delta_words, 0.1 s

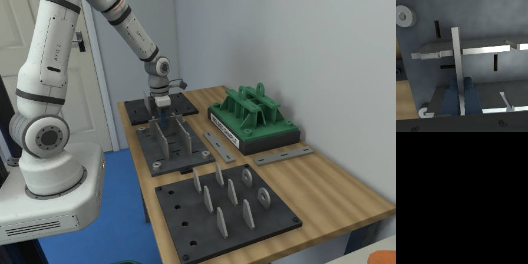R -149 474 942, 0 100 0, 35 0 -94, 6. Base. Camera 527, -2 48 88, 100 3 0

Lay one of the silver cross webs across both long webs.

R down 7 tipaway 0 close 6
